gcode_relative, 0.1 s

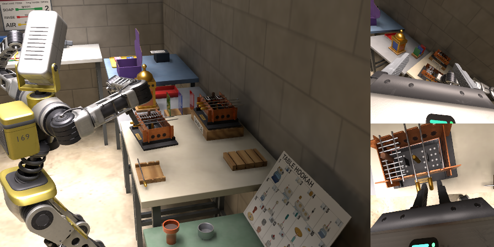R 458 48 957, 38 -9 -92, -24 -97 0, 24. L 253 277 1300, 97 -5 -23, 2 -96 29, 110. Base. Camera -352 -1465 1705, 54 74 -41, 81 -59 -1

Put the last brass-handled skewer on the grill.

T1 G91 G1 X-5.8 Y-13.6 Z3.2 A0.2 B0.2 C3.0 S24.5
